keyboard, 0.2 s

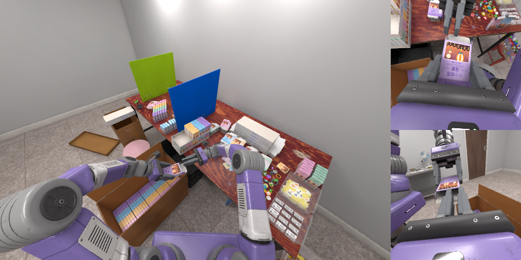R -60 644 399, -92 0 -40, -40 -1 92, 14. L -135 642 343, 65 70 29, 41 0 -91, 63. Camera 894, 0 70 72, 100 0 0

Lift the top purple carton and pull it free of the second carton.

R> a5 s2 L> x6
